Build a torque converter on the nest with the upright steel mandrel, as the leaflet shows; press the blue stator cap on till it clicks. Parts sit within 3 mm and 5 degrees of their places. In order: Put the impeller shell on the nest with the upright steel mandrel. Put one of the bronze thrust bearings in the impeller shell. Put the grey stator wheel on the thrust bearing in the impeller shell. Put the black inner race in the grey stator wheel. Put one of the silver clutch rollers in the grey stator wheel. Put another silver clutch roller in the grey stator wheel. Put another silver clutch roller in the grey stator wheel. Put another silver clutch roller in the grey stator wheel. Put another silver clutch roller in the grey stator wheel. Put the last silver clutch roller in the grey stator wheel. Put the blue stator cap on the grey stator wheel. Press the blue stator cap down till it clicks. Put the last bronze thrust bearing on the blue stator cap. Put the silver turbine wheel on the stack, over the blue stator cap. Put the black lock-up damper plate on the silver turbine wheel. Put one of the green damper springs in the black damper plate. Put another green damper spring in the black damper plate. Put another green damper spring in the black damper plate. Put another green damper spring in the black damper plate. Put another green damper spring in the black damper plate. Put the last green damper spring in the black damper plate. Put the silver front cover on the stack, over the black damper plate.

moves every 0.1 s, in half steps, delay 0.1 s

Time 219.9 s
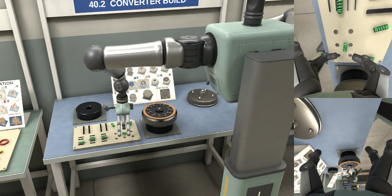C528 R596664586467594491521498402119t500431645i523603629m500567647r477603629e689569587 L468695537501600493491507599032t500530628i523397629m500480631r477397629e453582482

Lt500494501
Lt500494501
Lt500495500
Lt500495500
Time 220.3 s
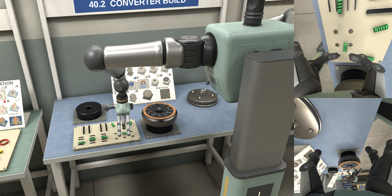C528 R596664586467594491521498402119t500431645i523603629m500567647r477603629e689569587 L468695537501600493491507599023t500523629i523397629m500482631r477397629e453582482

Lt500499498i500501501m500504498r500501501
Lt500500499i500500499m500500499r500500501
Lt500499500i500500499m500499500
Li500499499m500498501
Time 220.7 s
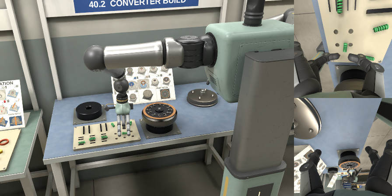C528 R596664586467594491521498402119t500431645i523603629m500567647r477603629e689569587 L468695536501600493491507599020t500521628i523398630m500483630r477397629e453582482

L503504500
L506524503r500499499
L508540503
L506544503r500498498e503508536
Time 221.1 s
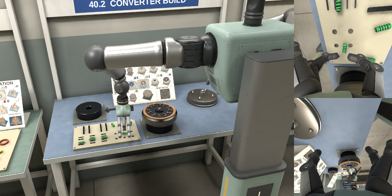C528 R596664586467594491521498402119t500431645i523603629m500567647r477603629e689569587 L469700537501600493491507599020t500520629i523397629m500482630r477399631e454584486

L504540502
L504528502
L504516496
L502506496
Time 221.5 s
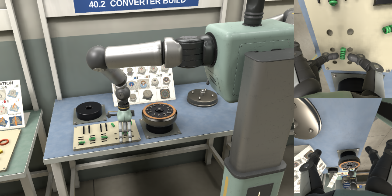C528 R596664586467594491521498402119t500431645i523603629m500567647r477603629e689569587 L470707538501600492491508599020t500520629i523397629m500482630r477399631e454585490

L501500499
hold
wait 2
Lt500499500m500501500r500498498
Lt500496500m500504500
